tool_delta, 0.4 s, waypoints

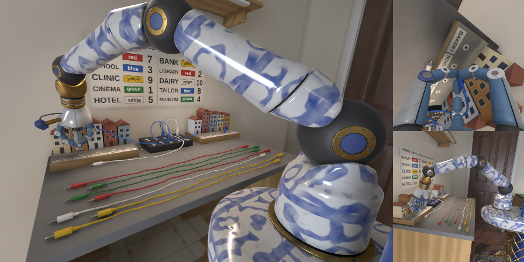R -387 211 574, -19 94 28, -54 -34 77, 8, tips 0 -10 141, 12 3 132, -12 4 132. Base. Camera 279, 1 25 97, 100 -4 0

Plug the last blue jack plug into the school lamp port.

R498495512506499500492t500505497i484495487m516495488 B500500500
